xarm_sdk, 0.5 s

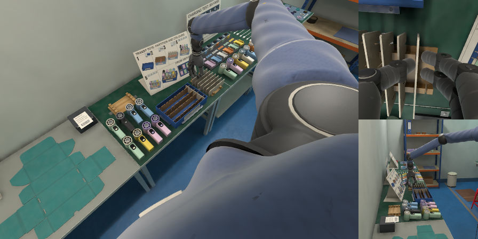R 758 -753 866, -6 -1 -100, 99 9 -6, 8, tips 0 -16 176, 15 14 178, -15 15 178. Base. Camera 112 -56 1720, 42 -35 -83, -64 -77 0
arm.set_servo_cartesian([757.7, -753.1, 866.1, -176.4, 0.4, 95.3])
arm.set_gripper_position(43)
arm.move_thumb(0.0, -15.8, 176.4)
arm.move_index(15.2, 14.1, 177.8)
arm.move_middle(-15.2, 14.6, 177.7)
base.move(0.0, 0.0, 0.0)

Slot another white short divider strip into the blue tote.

arm.set_servo_cartesian([754.9, -753.1, 865.9, -176.4, 0.4, 95.3])
arm.set_gripper_position(0)
arm.move_thumb(0.0, -15.3, 176.7)
arm.move_index(15.2, 8.2, 177.9)
arm.move_middle(-15.2, 7.8, 177.8)
